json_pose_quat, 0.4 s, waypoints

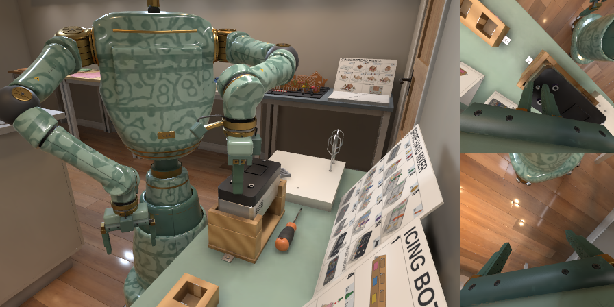R 387 -140 717, 0 0 -100, 0 100 0, 110. L 579 113 973, 0 -1 -100, -97 26 0, 17. Base. Camera 1118 -67 1283, -88 27 -38, 29 96 0
{"right": {"position": [0.387, -0.140, 0.717], "rotation": [0.001, 0.000, -1.000, -0.001], "gripper": 0.110}, "left": {"position": [0.579, 0.113, 0.973], "rotation": [0.006, 0.608, -0.794, 0.004], "gripper": 0.017}, "base": [0.000, 0.000, 0.000]}

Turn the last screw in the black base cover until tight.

{"left": {"position": [0.579, 0.112, 0.973], "gripper": 0.000}}
